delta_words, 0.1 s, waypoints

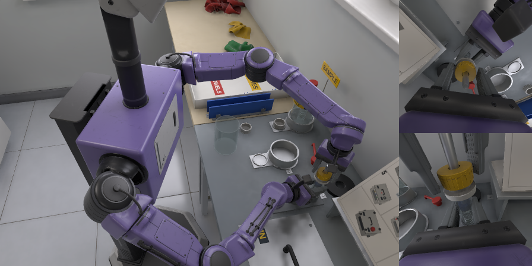R 419 877 552, 88 29 37, 39 0 -92, 31. L 414 800 551, 0 100 0, -77 0 64, 54. Base. Camera 962, 0 74 67, 100 0 0

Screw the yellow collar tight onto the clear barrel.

R away 1 tipaway 0 close 5 L right 0 ccw 67 B500500500
